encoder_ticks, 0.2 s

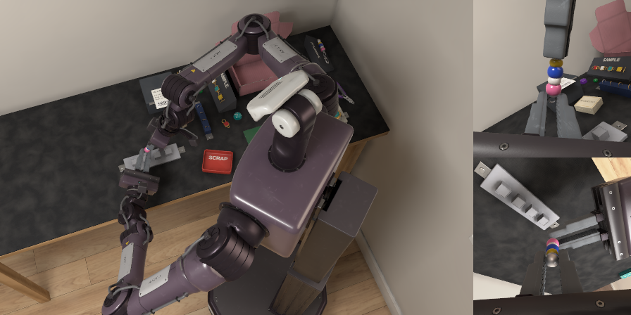R joints 76 33 -84 113 -74 -33 151, 483 -24 206, 42 20 -88, -22 97 12, 15. L joints 43 43 -93 87 25 29 -151, 505 -3 149, 41 -91 3, -81 -37 -45, 11. Torso joints 859. Base. Camera -70 465 1521, 21 -39 -90, -87 -50 2
2916,2420,1095,3332,1206,1672,3766,15,2532,2541,985,3037,2331,2379,327,11,859,0,0,2048

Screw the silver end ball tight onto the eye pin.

2918,2417,1095,3331,1202,1673,3770,30,2532,2541,985,3036,2331,2380,327,0,859,0,0,2048
